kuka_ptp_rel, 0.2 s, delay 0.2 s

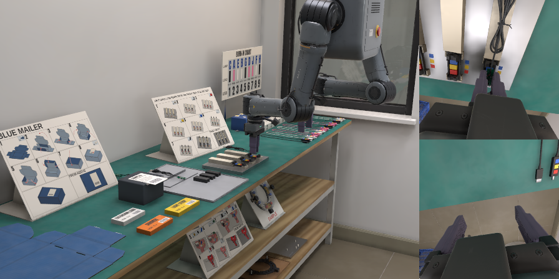R joints -29 -10 16 125 -10 -95 -9, 251 -300 911, 0 0 -100, 0 -100 0, 94. L joints 8 -3 -30 81 -48 -89 78, 373 -8 853, 0 0 -100, -1 -100 0, 12. Torso joints 587. Base. Camera -551 2058 1476, 47 -85 -25, -87 -49 1

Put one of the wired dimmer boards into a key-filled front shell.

L: PTP_REL {A1 0.18, A2 0.50, A3 -0.76, A4 -0.48, A5 0.51, A6 0.86, A7 0.16}
L: GRIP(6.7)
